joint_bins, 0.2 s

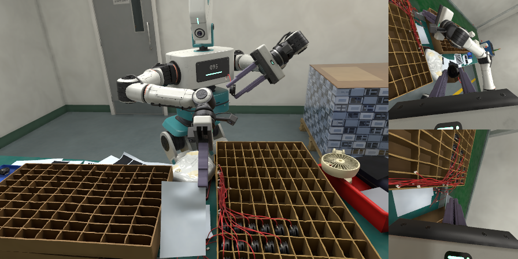R joints 96 51 -97 82 -138 73 -11, 685 -464 162, 62 -50 -61, 47 -38 80, 2. L joints 92 -13 -39 33 -79 95 12, 493 -185 313, -35 -77 -54, -47 -36 81, 35. Torso joints 235. Camera 1130 -766 554, -77 49 -41, 56 83 -6

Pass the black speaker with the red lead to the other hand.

122 128 127 131 125 126 134 10 128 128 128 128 128 128 128 59 128
